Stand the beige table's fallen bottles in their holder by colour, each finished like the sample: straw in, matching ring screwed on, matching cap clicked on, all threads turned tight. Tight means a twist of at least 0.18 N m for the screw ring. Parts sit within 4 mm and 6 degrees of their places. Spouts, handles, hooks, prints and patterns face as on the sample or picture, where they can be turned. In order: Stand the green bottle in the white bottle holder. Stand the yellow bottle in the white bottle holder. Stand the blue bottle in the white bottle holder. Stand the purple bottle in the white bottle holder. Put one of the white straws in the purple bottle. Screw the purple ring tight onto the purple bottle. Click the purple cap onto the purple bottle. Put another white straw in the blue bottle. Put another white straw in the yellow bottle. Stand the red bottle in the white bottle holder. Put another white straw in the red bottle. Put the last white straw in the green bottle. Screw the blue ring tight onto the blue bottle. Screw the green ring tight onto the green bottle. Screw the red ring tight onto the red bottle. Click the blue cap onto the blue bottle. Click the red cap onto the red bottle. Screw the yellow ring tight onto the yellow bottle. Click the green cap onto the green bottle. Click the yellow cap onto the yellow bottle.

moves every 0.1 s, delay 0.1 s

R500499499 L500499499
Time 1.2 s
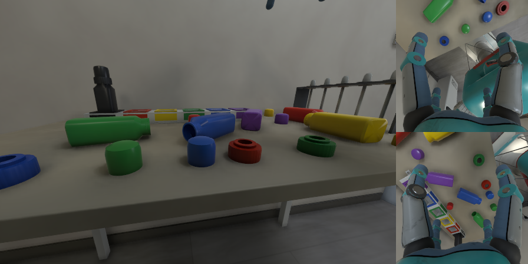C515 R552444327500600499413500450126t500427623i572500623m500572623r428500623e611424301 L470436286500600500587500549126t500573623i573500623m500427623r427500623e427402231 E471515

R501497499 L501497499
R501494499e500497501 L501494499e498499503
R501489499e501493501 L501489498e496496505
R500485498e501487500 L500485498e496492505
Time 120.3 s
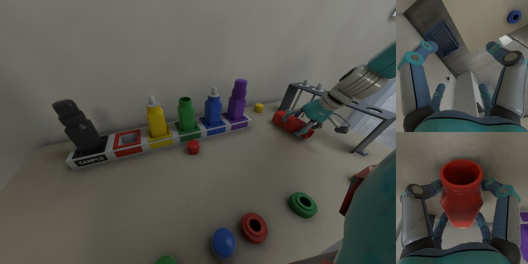C538 R600573359484591538410471532074t500456623i543500623m500543623r457500623e622457314 L396498236500600500581500559100t500557623i557500623m500443623r443500623e378438166 E464538

hold
R501490495
R503479491
R507465487501498499500
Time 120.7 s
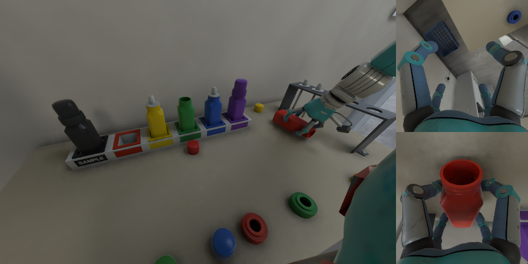C538 R600570357484591538410471532074t500456623i543500623m500543623r457500623e623455313 L396498236500600500581501558100t500557623i557500623m500443623r443500623e378438166 E464538

R507458485501496499500
R505468490500496498500
R502481497498497497500
R501488500497497497500
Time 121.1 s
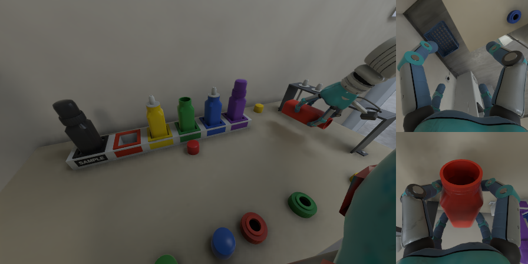C538 R602556353485592537408474528074t500456623i543500623m500543623r457500623e626443305 L396498236500600500581500558100t500557623i557500623m500443623r443500623e378438167 E464538

R501489501497496498500
R500488500497496498500e500494496
R500488499498497497500e501494495
R499489500498497498500
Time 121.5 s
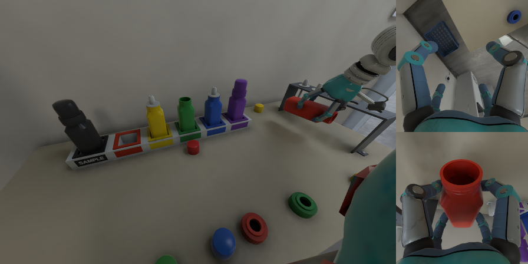C538 R602552353487594531405478524074t500456623i543500623m500543623r457500623e625439303 L396499236500600500581500558100t500557623i557500623m500443623r443500623e378438166 E464538

R501490499496497497500
R501489499496496497500
R501488499497496498500
R501489499497497498500
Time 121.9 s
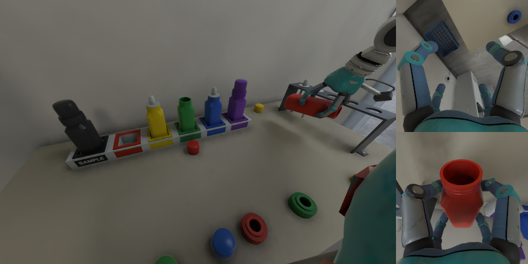C538 R603548352489596526403483520074t500456623i543500623m500543623r457500623e625436302 L396499236500600500581500559100t500557623i557500623m500443623r443500623e378438166 E464538

R500489499497497497500
R493483499495492495500
R476470498488480491500
R458463496484470488500i470501491m501470492r530501492
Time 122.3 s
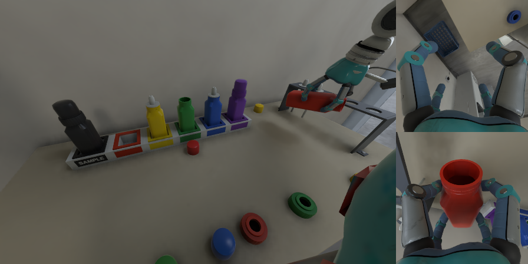C538 R600542352493598517401491510074t500456623i543500623m500543623r457500623e625434300 L396499236500600500581501558100t500557623i557500623m500443623r443500623e378438166 E464538

R444469493487467491500i470501491m501470492r530501492
R439479492493468495500i470501491m501470492r530501492
R437486491497470498500i470501491m501470492r530501492
R436490491500471499500i470501491m501470492r530501492
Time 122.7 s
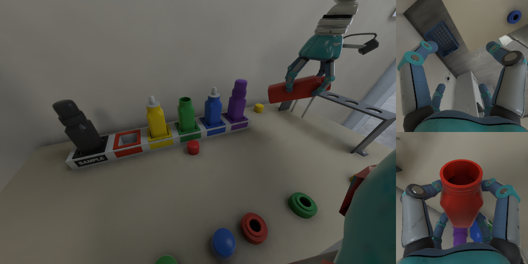C538 R576530349500600500407500463074t500456623i543500623m500543623r457500623e624438305 L396499236500600500581500558100t500557623i557500623m500443623r443500623e378438166 E464538

R434491492500472500500i470501491m501470492r530501492
R435492492500473500500i470501491m501470492r530502492
R435492491500473500500i470502491m501470492r530502492
R435492491500472500500i470502491m501470492r530502492
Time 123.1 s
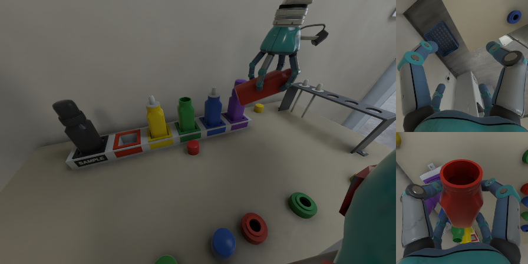C538 R548527345501600500431500428074t500456623i543500623m500543623r457500623e616452320 L396499236499600500581500558100t500557623i557500623m500443623r443500623e378438166 E464538

R435492491500472500500i470502491m501470492r530502492
R435492491500472501500i470502491m501470492r530502492
R435492491500472501500i470502491m501470492r530502492
R436491490504473501500i470502491m501470492r530502492e438507520
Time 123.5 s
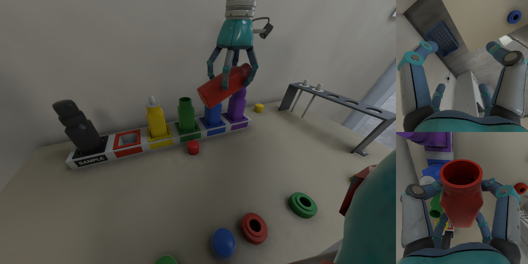C538 R520524341500600499468499405074t500456623i543500623m500543623r457500623e595466334 L396499236499600500581501559100t500557623i557500623m500443623r443500623e378438166 E464538

R436491489514473502500i470502491m501470492r530502492
R436491489522473504500i470502491m501470492r530502492
R436491488525473504500i470502491m501470492r530502492
R437492488527473502500i470502491m501470492r530502492
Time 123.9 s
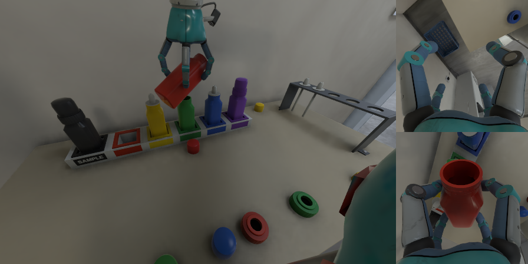C538 R491519338493598521508522403074t500456623i543500623m500543623r457500623e569467341 L396497236500600500581501558100t500557623i557500623m500443623r443500623e378437166 E464538

R437493489528474499500i470502491m501470492r530502492
R436495489528474496500i470502491m501470492r530502492
R436498489529474493500i470502491m501470492r530502492
R440507490531475490500i470502491m501470492r530502492
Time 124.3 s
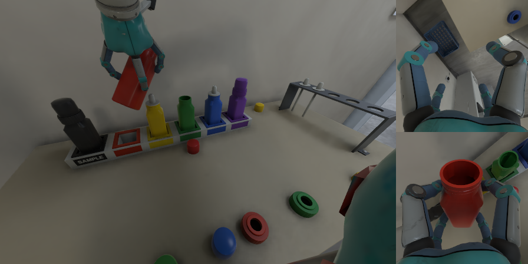C538 R459517333479579557549559436074t500456623i543500623m500543623r457500623e534465336 L396497236499600500581501559100t500557623i557500623m500443623r443500623e378437166 E464538

R449523492533476486500i470502491m501470492r530502492
R463538494533479485500i470502491m501470492r530502492
R483546497531485489500i470502491m501470492r530502492
R497545499525491494500i470502491m501470492r530502492
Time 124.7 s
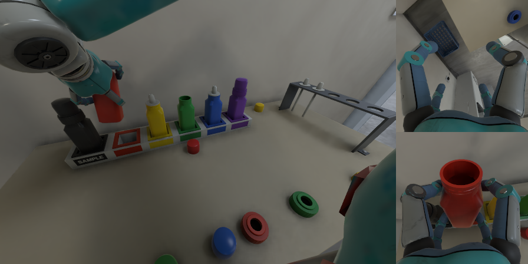C538 R443529331471554579573566481074t500456623i543500623m500543623r457500623e516468326 L396498236500600500581500558100t500557623i557500623m500443623r443500623e378437166 E464538

R503533500513495497500i470502491m501470492r530502492
R502519500504498498500i470502491m501470492r530503492
R501508500i470503491m501470492r530503492
R501502499500500500500i470503491m501470492r530503492
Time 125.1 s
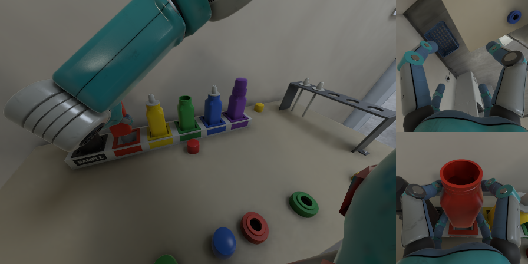C538 R443541331468541586576565498074t500456623i543500623m500543623r457500623e510478319 L396497236500600500581500558100t500557623i557500623m500443623r443500623e378437166 E464538

Ri470503491m501470492r530503492
Ri470503491m501470492r530503492
Ri470503491m502470492r530503492
Ri470503491m502470492r530503492
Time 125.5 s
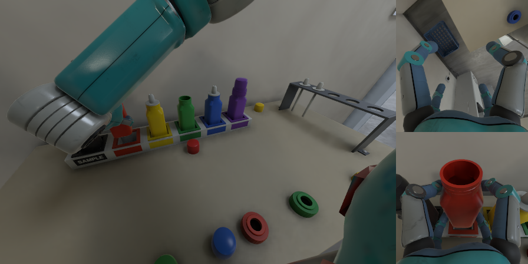C538 R443541331468541586576565498074t500456623i543500623m500543623r457500623e510479319 L396497236500600500581500558100t500557623i557500623m500443623r443500623e378437166 E464538

Ri470503491m502470492r530503492
Ri470503491m502470492r530503492
R501501501i470503491m502470492r530503492
R502508503i470503491m502470492r530503492
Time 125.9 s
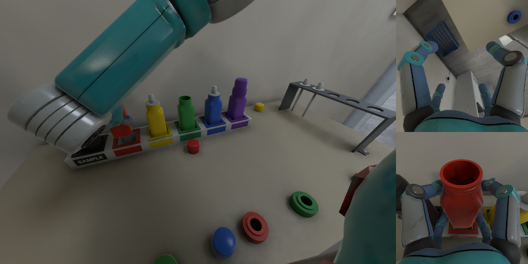C538 R443541331468541585576565498074t500456623i543500623m500543623r457500623e510479319 L396497236500600500581500559100t500557623i557500623m500443623r443500623e378438166 E464538

R502515503i470503491m502470492r530503492
R502520502i470503491m502470492r530503492
R501521500i470503491m502470492r530503492
R501520500i470503491m502470492r530503492
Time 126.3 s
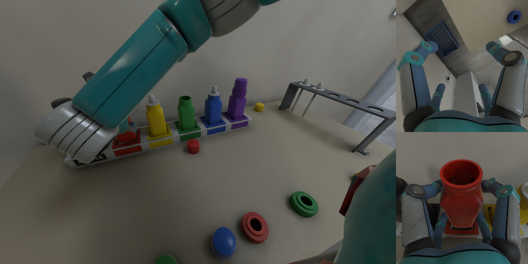C538 R443550332468541585576565498074t500456623i543500623m500543623r457500623e511485317 L396497236500600500581500559100t500557623i557500623m500443623r443500623e378437166 E464538

R501518500i470503491m502470492r530503491
R501514500i470503491m502470492r530503491
R501510499i470503491m502470492r530503492
Ri470503491m502470492r530503492
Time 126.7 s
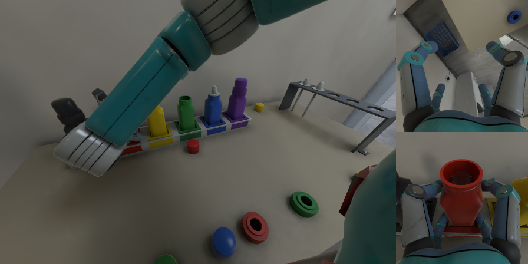C538 R443557332468541585576565498074t500456623i543500623m500543623r457500623e511489315 L396497236500600500581500559100t500557623i557500623m500443623r443500623e378438166 E464538

R500500500499500500500i470503491m502470492r530503492
Ri470503491m502470492r530503492
R500499499500500500500i470503491m502470492r530504492
Rt500512499i481502497m501481497r519502497
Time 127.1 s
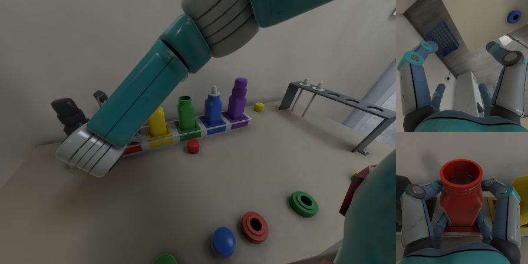C538 R443557333468541585576565497074t500456623i543500623m500543623r457500623e510490315 L396497236500600500581500559100t500557623i557500623m500443623r443500623e378437166 E464538

Rt500502500i497500500m500497500r503500500
Rt500499500i501500500m500501500r499500500
Rt500498500i502500500m500502500r498500500
Rt500497500i503500500m500503500r497500500
Rt500496500i504500500m500504500r495500500
R501499500t500496500i505500500m500504500r495500500
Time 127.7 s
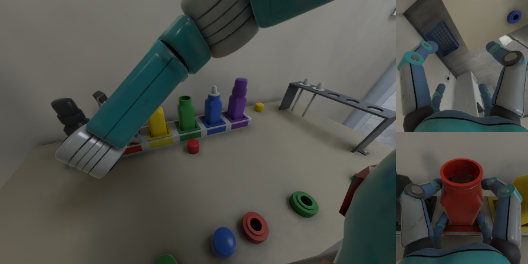C538 R443557332468541585576565497081t500453623i546500623m500547623r453500623e510490315 L396497236500600500581500558100t500557623i557500623m500443623r443500623e378437166 E464538

Rt500498500i503500500
R502496497499500500500t500496500i505500500m500504500r496500500
R504489491495500498500t500497500i503500500
R506480483489501496500
